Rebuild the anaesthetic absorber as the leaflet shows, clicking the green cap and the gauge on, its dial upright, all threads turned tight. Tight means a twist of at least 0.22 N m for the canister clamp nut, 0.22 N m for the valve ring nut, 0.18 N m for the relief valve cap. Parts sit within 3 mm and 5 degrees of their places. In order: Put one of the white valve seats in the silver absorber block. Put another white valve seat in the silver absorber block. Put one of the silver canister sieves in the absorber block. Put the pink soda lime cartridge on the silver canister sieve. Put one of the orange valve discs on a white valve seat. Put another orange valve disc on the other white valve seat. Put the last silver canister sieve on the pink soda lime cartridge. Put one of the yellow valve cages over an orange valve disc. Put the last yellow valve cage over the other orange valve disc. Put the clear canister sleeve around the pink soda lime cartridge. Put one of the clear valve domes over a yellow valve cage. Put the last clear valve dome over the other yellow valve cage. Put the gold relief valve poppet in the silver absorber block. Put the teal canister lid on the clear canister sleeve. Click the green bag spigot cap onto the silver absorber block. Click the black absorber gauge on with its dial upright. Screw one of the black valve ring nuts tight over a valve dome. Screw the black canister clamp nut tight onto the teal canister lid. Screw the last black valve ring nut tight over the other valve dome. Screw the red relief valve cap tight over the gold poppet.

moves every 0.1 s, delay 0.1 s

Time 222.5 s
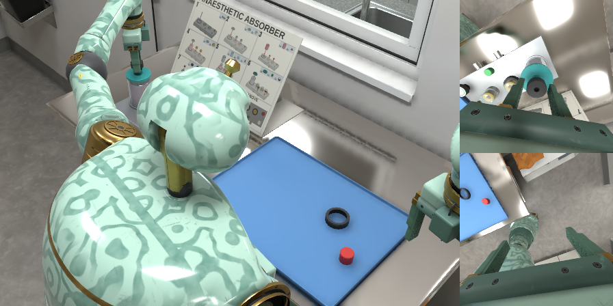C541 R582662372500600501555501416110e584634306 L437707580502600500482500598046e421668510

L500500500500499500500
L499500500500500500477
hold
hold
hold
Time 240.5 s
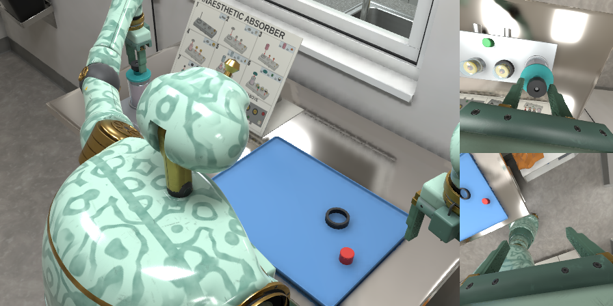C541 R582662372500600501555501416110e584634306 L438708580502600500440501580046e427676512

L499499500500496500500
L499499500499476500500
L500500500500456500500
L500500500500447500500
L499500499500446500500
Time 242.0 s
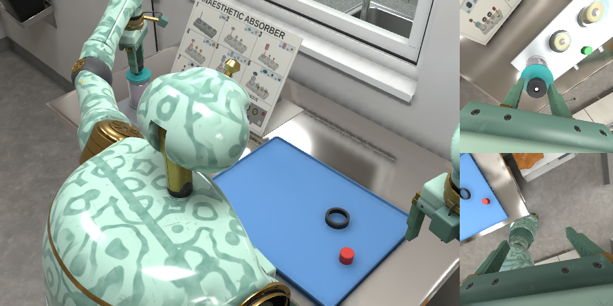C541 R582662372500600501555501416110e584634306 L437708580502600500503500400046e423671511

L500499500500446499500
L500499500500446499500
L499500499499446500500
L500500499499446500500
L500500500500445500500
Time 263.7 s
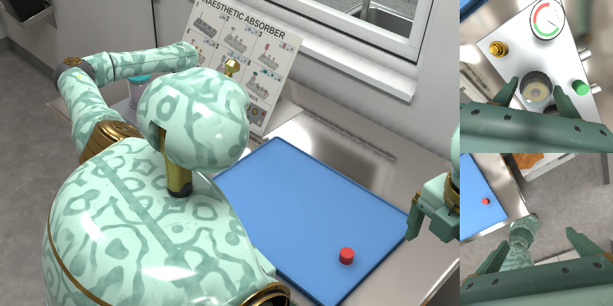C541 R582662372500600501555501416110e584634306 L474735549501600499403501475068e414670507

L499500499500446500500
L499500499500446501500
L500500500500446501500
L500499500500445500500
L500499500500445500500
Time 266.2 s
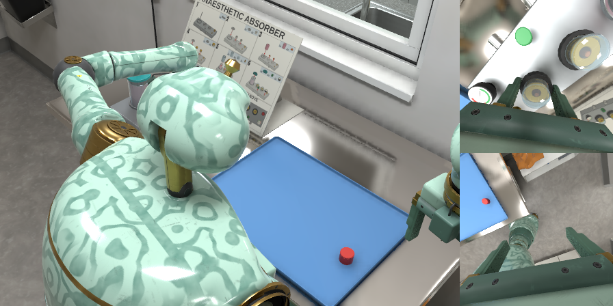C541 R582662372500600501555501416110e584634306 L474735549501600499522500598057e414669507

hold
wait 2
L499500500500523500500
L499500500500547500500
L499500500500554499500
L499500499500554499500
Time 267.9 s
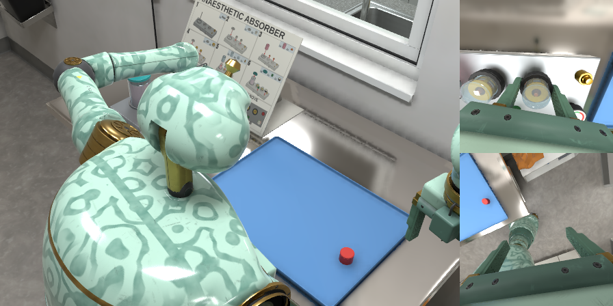C541 R582662372500600501555501416110e584634306 L474735549501600500538500407057e414670507

L499500500499554500500
L499500500499554500500
L498500500499554500500
L498500500499554500500
L499500500499555500500
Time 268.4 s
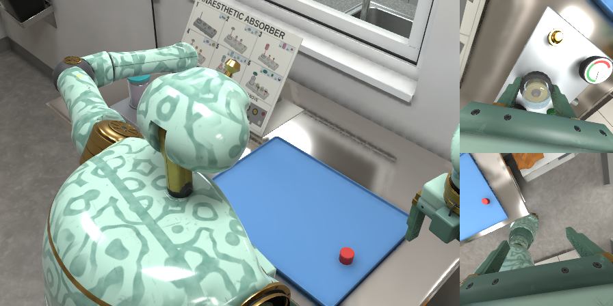C541 R582662372500600501555501416110e584634306 L474735549502600500440501420057e414669507

L499500500500555501500
L499500500500554501500
L499500500500554500500
L499500500500554500500
L499500500500554500500
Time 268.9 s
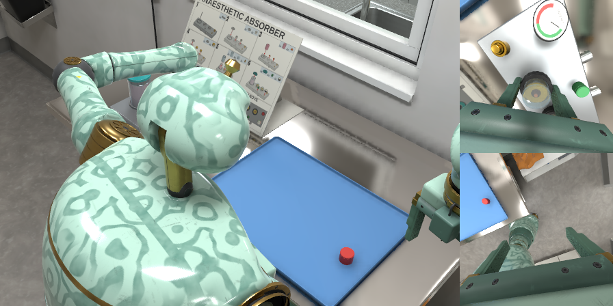C541 R582662372500600501555501416110e584634306 L474736549502600500401502512057e414670507

L499500500500555500500
L499500500500555500500
L499500500500554500500
L499500500500550500511
L499500500500531500500
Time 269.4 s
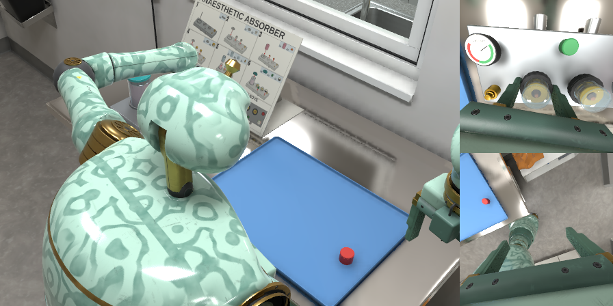C541 R582662372500600501555501416110e584634306 L474736549501600500459501591057e414670507

L500499500500511500500
hold
L500500499500496500500
L500500499500477500500
L500500500500456500500
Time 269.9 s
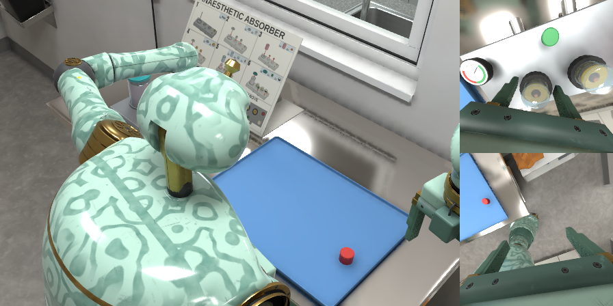C541 R582662372500600501555501416110e584634306 L473736549501600499470501595068e414670507

L500499500500447500500
L500499500500446500500
L500500500500446500500
L499500500500445501500
L499500499500446501500
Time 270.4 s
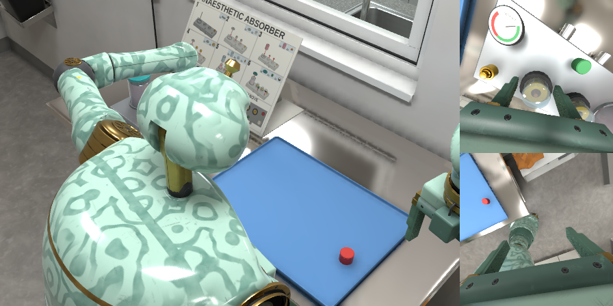C541 R582662372500600501555501416110e584634306 L473736549502600499404502526068e414670507

L500499499500446500500
L500499500500446500500
L500500500500446501500e500496501
L500500500500446501500
L500499500500446500500
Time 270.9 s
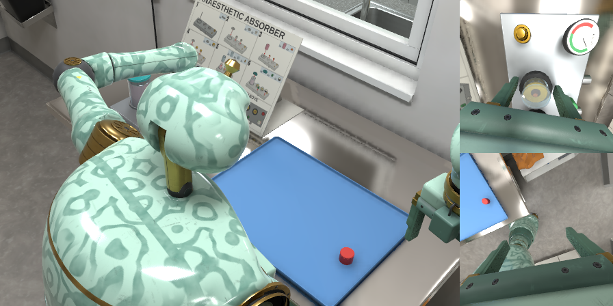C541 R582662372500600501555501416110e584634306 L473736549501600500429501430068e414669507

L499500499500446500500
L500499500500446500500
L500499500500445500500
L500500500500445500500
L500500500500446500500
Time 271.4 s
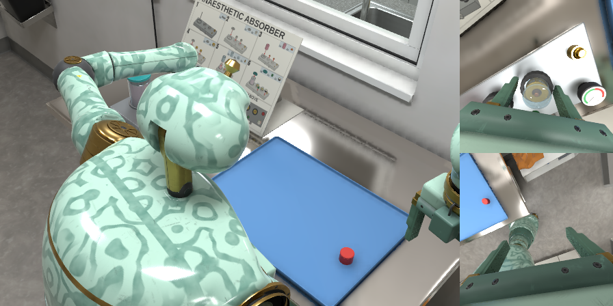C541 R582662372500600501555501416110e584634306 L473736549502600500525499403068e414669507

L500499499500446501500
L499499499500446501500
L500500500500446500500
L500500500500446500500
L500500499500446500500
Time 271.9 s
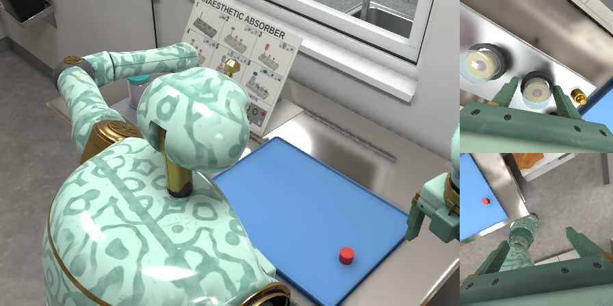C541 R582662372500600501555501416110e584634306 L473736549501600500596499472068e414669507

L500500499500446500500
L500499500500445500500
L500499500500445500500
L499500500500446500500
L499500500500446500500
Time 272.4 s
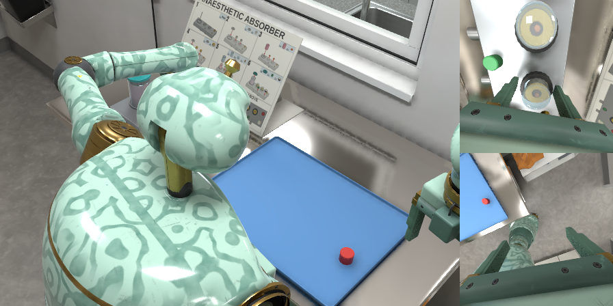C541 R582662372500600501555501416110e584634306 L474736549501600499572500569068e414669507

L500499499500450500500
L500499499500469500500
hold
hold
L500500500500500500477
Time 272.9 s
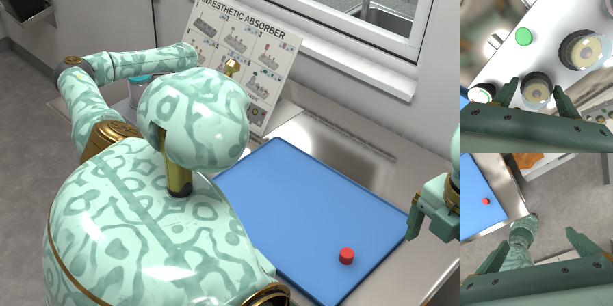C541 R582662372500600501555501416110e584634306 L473736549501600499522500598068e414669507

hold
hold
hold
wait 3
L500500500500523500500
L500500500500546500500
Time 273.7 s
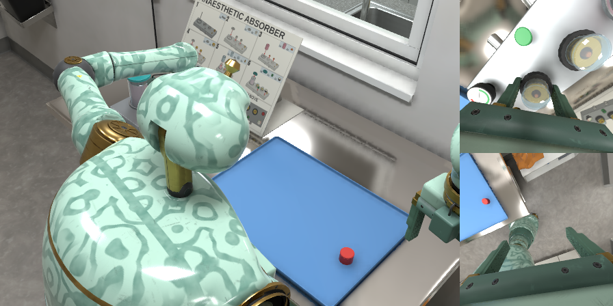C541 R582662372500600501555501416110e584634306 L473736549501600499526500596057e414670507

L500500499500553500500
L500500499500553499500
L500500499500553499500
L500500499500553499500
L499500499500553499500
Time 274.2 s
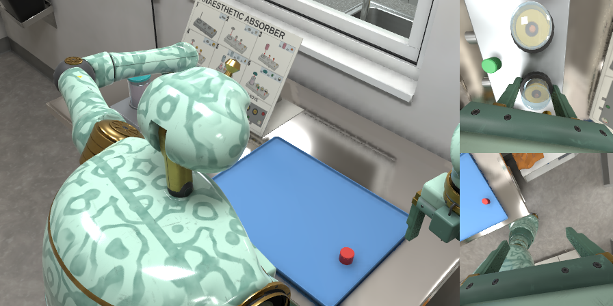C541 R582662372500600501555501416110e584634306 L474736549501600499596499529057e414670507

L499500499500553499500
L499500499500554499500
L499500499500554499500e498496500
L499500499499553499500
L499500499499553499500
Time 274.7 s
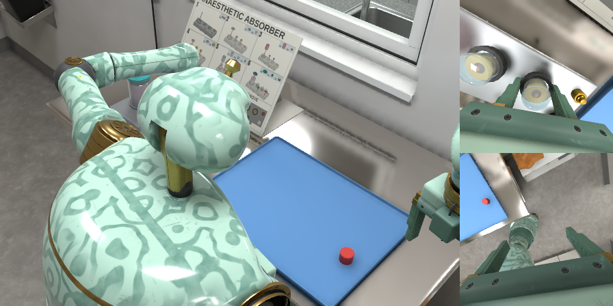C541 R582662372500600501555501416110e584634306 L474736549501600501575500434057e414669507

L499500499499553499500
L499500499499554500500
L498500499499554500500
L498500500499553500500
L498499500499553500500
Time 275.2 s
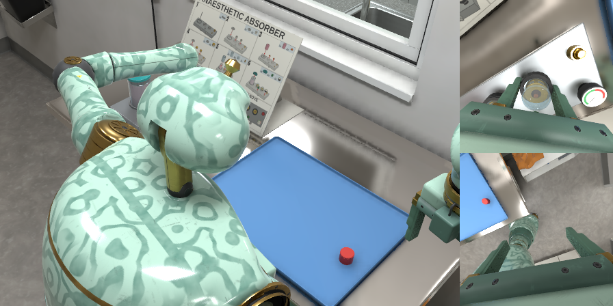C541 R582662372500600501555501416110e584634306 L474736549502600501482501402057e414669507

L498499500499554501500
L498499500499553501500
L498500500500553501500
L499499500500553501500
L499499500500553501500
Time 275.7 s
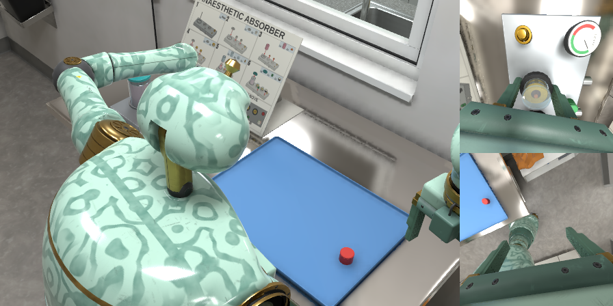C541 R582662372500600501555501416110e584634306 L474736549502600500407502464057e414670507

L499499500500553501500
L499499500500553500500
L499499501500554500500
L499499500500554500500
L499499500501553500500
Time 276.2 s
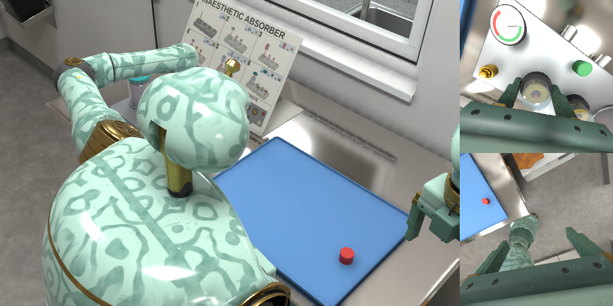C541 R582662372500600501555501416110e584634306 L473736549501600499420502560057e414670507

L500499500500549500511
L500499500500531500500
hold
hold
L499500500500496500500
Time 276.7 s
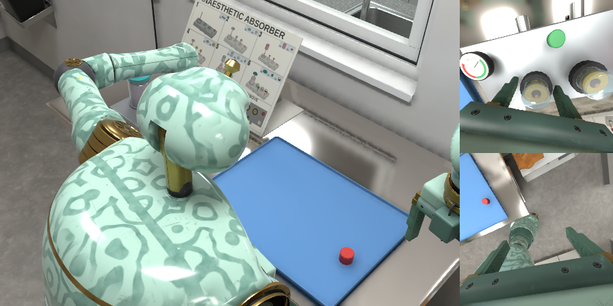C541 R582662372500600501555501416110e584634306 L473736549501600499467501594068e414671507

L499500500500477500500
L500500500500456500500
L500500499500447500500
L500500499500446500500
L500499500500445501500e500496501
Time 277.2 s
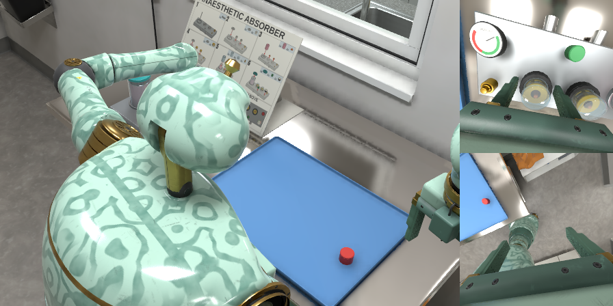C541 R582662372500600501555501416110e584634306 L473736549502600499416502554068e414671507

L500499500500445501500
L500499500501445500500
L499500499500445500500
L500499500500446500500
L500500500500446500500
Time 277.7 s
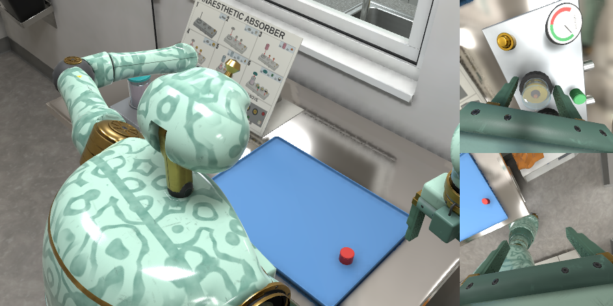C541 R582662372500600501555501416110e584634306 L473736549502600500411501454068e414670507

L500500500500446500500
L500499500500446501500
L500499500500446501500
L500500499500445500500
L499500499500445500500
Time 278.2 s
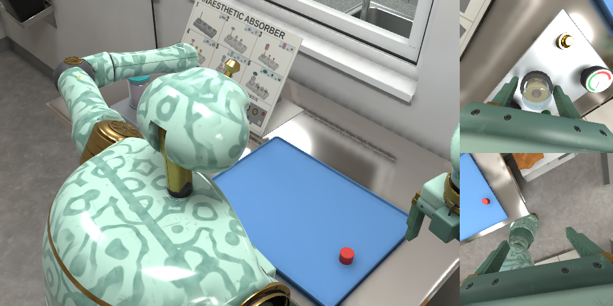C541 R582662372500600501555501416110e584634306 L474736549501600500494500400068e414670507

L499500500500446500500
L500500500500446500500
L500500500500446500500
L500499500500446500500
L500499499500449500500
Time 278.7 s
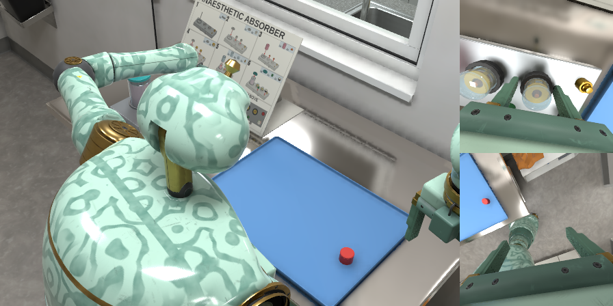C541 R582662372500600501555501416110e584634306 L473736549501600500583499444068e414670507

L500500499500468500500
hold
hold
L499499500500500500477
hold
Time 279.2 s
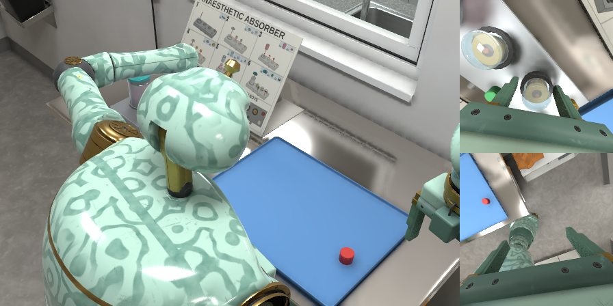C541 R582662372500600501555501416110e584634306 L473736549501600500598499480068e414670507

hold
hold
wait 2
L499499500500522500500
L499499500500541500500
L499499500500537500500
